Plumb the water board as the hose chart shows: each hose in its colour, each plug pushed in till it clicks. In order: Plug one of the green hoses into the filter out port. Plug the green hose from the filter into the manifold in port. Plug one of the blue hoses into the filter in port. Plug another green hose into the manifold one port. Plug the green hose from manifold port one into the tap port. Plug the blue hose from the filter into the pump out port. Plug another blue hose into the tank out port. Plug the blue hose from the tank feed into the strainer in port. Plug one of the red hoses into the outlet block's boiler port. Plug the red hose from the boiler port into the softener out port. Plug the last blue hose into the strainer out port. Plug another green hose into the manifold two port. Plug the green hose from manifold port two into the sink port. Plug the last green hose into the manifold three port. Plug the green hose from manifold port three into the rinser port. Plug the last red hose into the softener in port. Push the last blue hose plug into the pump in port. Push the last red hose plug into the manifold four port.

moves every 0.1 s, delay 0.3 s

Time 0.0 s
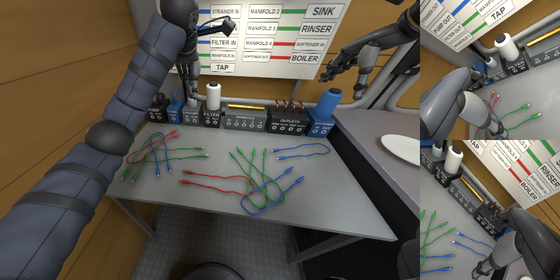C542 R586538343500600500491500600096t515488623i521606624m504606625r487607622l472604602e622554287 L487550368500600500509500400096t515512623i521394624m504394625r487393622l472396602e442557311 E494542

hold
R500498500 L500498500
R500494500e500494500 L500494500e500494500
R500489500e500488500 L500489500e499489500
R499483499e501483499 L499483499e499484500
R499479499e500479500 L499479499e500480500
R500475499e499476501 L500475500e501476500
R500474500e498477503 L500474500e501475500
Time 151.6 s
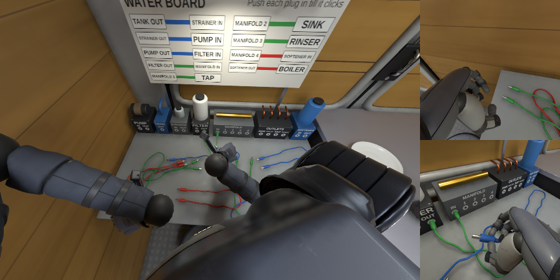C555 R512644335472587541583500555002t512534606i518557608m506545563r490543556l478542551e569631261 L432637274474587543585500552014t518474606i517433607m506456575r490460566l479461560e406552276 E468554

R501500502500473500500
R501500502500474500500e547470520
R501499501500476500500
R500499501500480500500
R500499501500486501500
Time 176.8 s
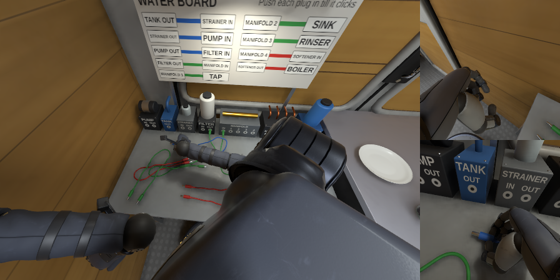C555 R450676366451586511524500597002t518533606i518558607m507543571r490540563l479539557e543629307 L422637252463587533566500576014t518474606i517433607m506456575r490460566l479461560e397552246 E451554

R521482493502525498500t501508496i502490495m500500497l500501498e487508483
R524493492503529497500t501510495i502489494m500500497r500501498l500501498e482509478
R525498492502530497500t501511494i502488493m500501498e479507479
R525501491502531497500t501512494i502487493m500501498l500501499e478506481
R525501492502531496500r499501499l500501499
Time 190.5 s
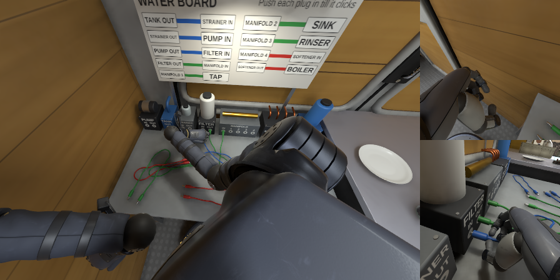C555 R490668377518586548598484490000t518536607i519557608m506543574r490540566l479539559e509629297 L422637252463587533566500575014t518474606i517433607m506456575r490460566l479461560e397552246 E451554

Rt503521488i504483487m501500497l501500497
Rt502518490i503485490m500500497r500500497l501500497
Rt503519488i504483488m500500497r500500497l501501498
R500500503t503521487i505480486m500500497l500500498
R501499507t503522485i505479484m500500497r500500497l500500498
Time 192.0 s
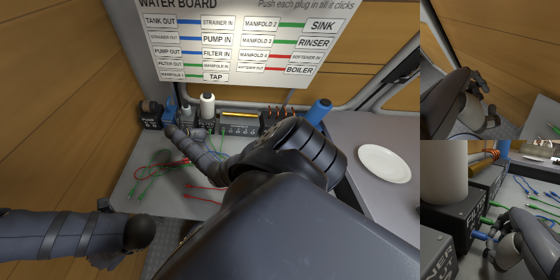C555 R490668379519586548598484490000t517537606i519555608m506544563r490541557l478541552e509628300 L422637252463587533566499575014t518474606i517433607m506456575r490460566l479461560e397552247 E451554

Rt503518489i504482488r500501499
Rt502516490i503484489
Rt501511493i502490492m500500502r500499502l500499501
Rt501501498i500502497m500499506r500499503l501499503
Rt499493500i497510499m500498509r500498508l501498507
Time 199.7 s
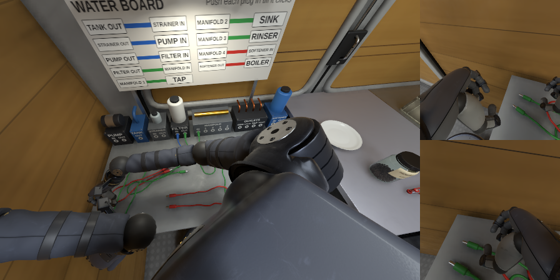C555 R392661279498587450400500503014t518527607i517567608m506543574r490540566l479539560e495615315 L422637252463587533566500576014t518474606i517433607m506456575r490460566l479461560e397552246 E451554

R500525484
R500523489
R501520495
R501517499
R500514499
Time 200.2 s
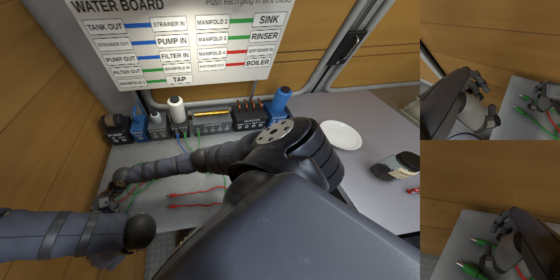C555 R391671271498587450400500504014t518527607i517567608m506543574r490540566l479539560e495618310 L422637252463587533566500576014t518474606i517433607m506456575r490460566l479461560e397552246 E451554

R500508500
hold
Rl500501500
Rt500504500i500496500
Rt500505500i500495500
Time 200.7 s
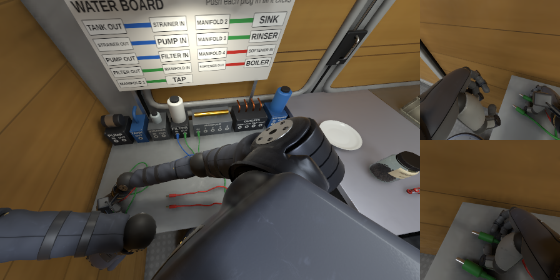C555 R391678271498587450400500504014t518527607i517567608m506543574r490540566l479539559e493619306 L422637252463587533566500576014t518474606i517433607m506456575r490460566l479461560e396552246 E451554

Ri501495500
Ri501495500l500500501
Rt500501500i501495500
Rt500502500i500495500
Ri499500500
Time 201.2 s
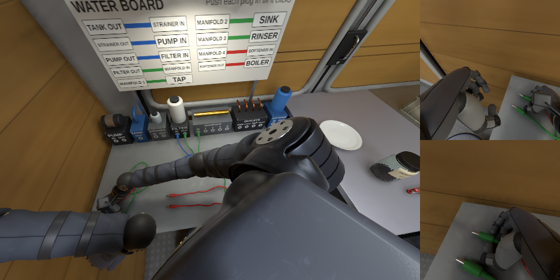C555 R391678271497587451400499504007t518531607i518562608m506543574r490540566l479539559e493619306 L422637252463587533566500575014t518474606i517433607m506456575r490460566l479461560e396552246 E451554

Rt500503498i500496498l500500499
Rt501507496i502492496m500500497r500500497l500500498
Rt501509495i502490495l500500497
Rt501509496i502490495m500500497r500500497
Rm500500497r500500497l501501497
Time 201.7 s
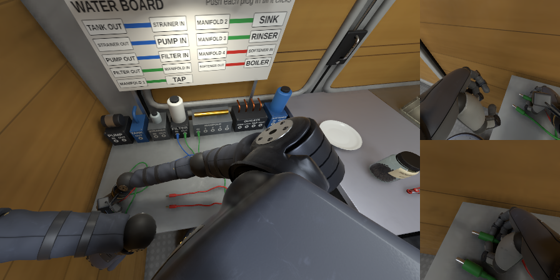C555 R391678271497587451400499504004t518533606i518559608m506543574r490540566l479539559e493619306 L422637252463587533566500575014t518474606i517433607m506456575r490460566l479461560e396552246 E451554

Rt501509496m500500497r500500497
Rm500500497r500500497l500501498
Rm500500497r500500497l500500498
hold
Rm500500497r500501498l500501498
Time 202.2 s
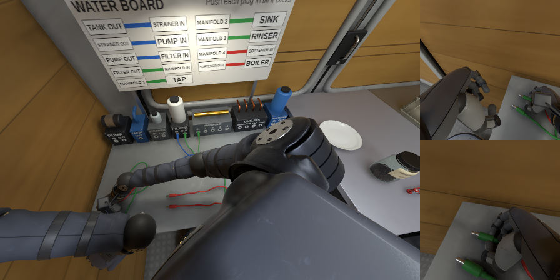C555 R391678271498587451400500504002t518534606i519558608m507543568r490540561l479540555e493619306 L422637252463587533566500575014t518474606i517433607m506456575r490460566l479461560e397552246 E451554

R500499500t501511495i502489494
R500487500t501513494i502487493m500501498
R500472500r499501499l500501499
R500460502500501500500m500501499
R501453505500502500500t502513493i501487492r499501499
R501448510500503500500
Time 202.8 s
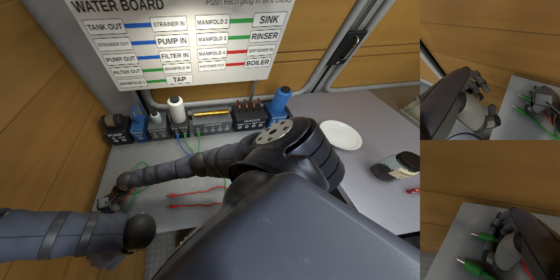C555 R392675271498587450400500504002t517534606i520557608m507544564r491541557l479541552e495618308 L422637252463587533566500576014t518474606i517433607m506456575r490460566l479461560e397552246 E451554

R502446514499504500500e502489521
R503445521499506500500r500502499e502487523
R504445525500508499500
R504444527500508499500
R504444527500508500500
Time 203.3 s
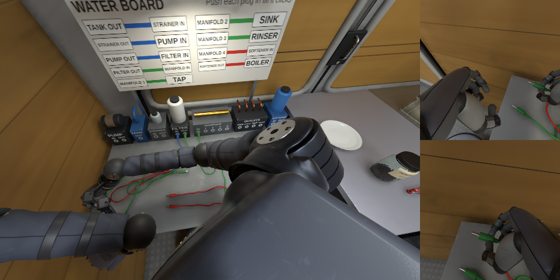C555 R392650275495587450400499509002t517534606i518557608m507545563r490542556l478542551e497615316 L422637252463587533566499575014t518474606i517433607m506456575r490460566l479461560e397552246 E451554

R504444527500508500500
R504444527500508499500
R504443527500508500500
R504444527500508500500
R504444527500508499500
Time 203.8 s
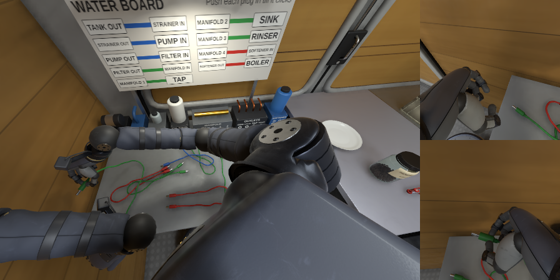C555 R394616291486587452404500527002t517534606i518557608m507545563r490543556l478542551e496605329 L422637252463587533566500575014t518474606i517433607m506456575r490460566l479461560e397552246 E451554

R504443526500509500500e490468517
R504444527500509500500
R504444527500508500500
R504444527500508500500
R504444527500508500500
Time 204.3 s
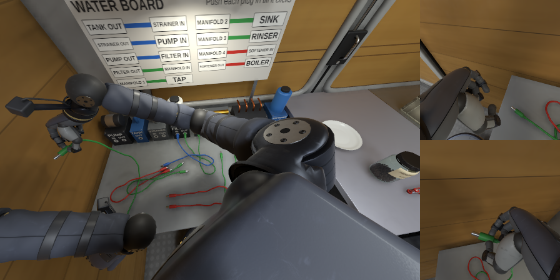C555 R396588305479587455409500541002t517534606i518557608m507545563r490543556l478542551e492593336 L422637252463587533566500576014t518474606i517433607m506456575r490460566l479461560e397552246 E451554

R504443527500509499500
R504443527500509499500
R504444526500508500500
R505445526500509500500
R511450527500510500500t501513493
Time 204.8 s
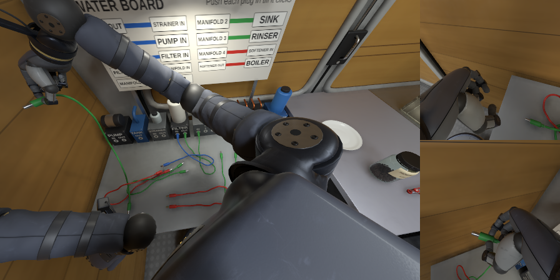C555 R399553322472587459418501557002t517534606i519557608m507545563r490543556l478542551e486568343 L422637252463587533566500576014t518474606i517433607m506456575r490460566l479461560e397552246 E451554

R518461526500511499500
R527497515500510499500e520497514 Le500500501
R533532502499507498500e537521522
R535551496499505498500e546529523
R535555493498504498500e544533517
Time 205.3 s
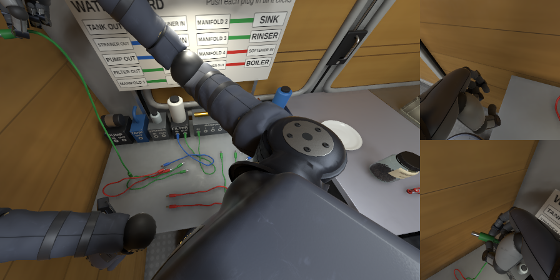C555 R403529335466587463428502570002t517534606i519557608m507545563r490543556l478542551e486551345 L422637252463587533566500576014t518474606i517433607m506456575r490460566l479461560e397552246 E451554

R534556491498503497500e539537510
R532555490498503497500e538537505
R532554490498503497500
R533554491498503497500
R534554493498504497500
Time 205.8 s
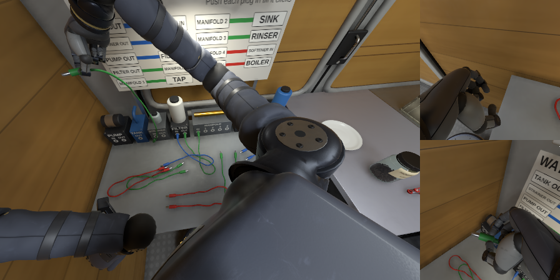C555 R424556333465587465437506578002t517534606i519557608m507545563r490543556l478542551e512571354 L422637252463587533566500575014t518474606i517433607m506456575r490460566l479461560e397552246 E451554

R534553493498504498500
R533552493498505498500
R533552494498507497500
R534551498497514497500
R534548504497522498500
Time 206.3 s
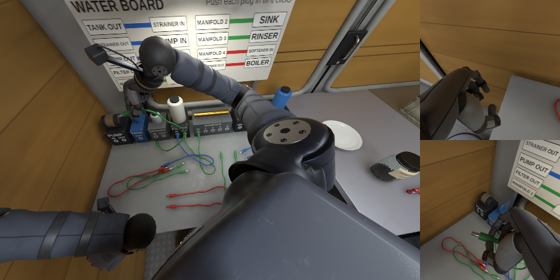C555 R440583330465587465443510581002t517534606i519557608m507545563r490543556l478542551e533584353 L422637252463587533566500575014t518474606i517433607m506456575r490460566l479461560e397552246 E451554

R531540509498527498500
R527533511498529498500
R525530512498530499500
R524530513499530499500e510511490
R523530513499530499500e506512490
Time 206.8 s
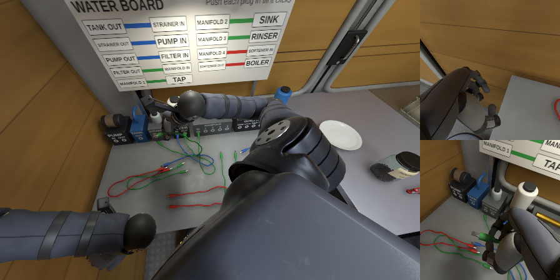C555 R458609331458587473472516595002t517534606i519557608m507545563r490543556l478542551e557591345 L422637252463587533566500575014t518474606i517433607m506456575r490460566l479461560e396552246 E451554

R524530512498530499500
R524530512498530500500
R522528512498528500500t501513493i503486492
R513517507499517500500e501515487
R504505502500506499500
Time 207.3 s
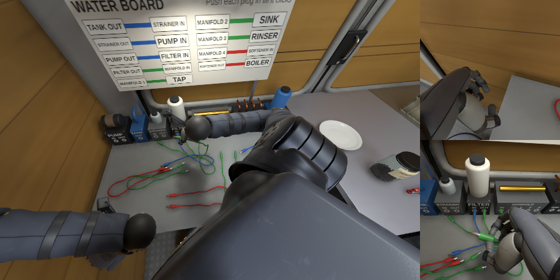C555 R472626338450587497528520594002t517534606i519557608m507545563r490543556l478542551e563597339 L422637252463587533566500575014t518474606i517433607m506456575r490460566l479461560e397552246 E451554

hold
hold
R500500500500500500500
hold
R502503501500503500500
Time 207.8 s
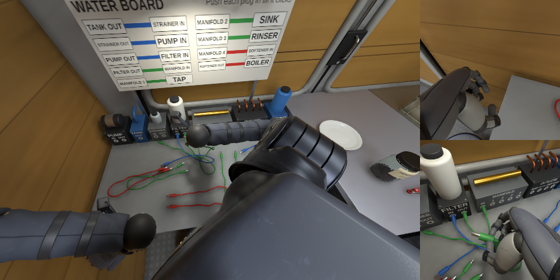C555 R478634342451587509552521582002t516534606i518557608m507545563r490543556l478542551e564603334 L422637252463587533566500575014t518474606i517433607m506456575r490460566l479461560e397552246 E451554

R511514506499514501500
R519525510498525501500
R523529512498529501500
R523530512499530501500
R522529513499530502500e499524472
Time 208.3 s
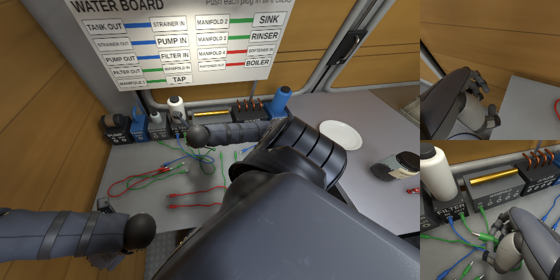C555 R480636343451586513560522577002t516534606i518557608m507545563r490543556l478542551e565605332 L422637252463587533566500576014t518474606i517433607m506456575r490460566l479461560e397552246 E451554

R520529515499528502500e495530462
R516530521499524501500e489530460
R512530527499520500500e482526465
R506527531499512500500e479520476
R500522531499505500500t503514493e479514486
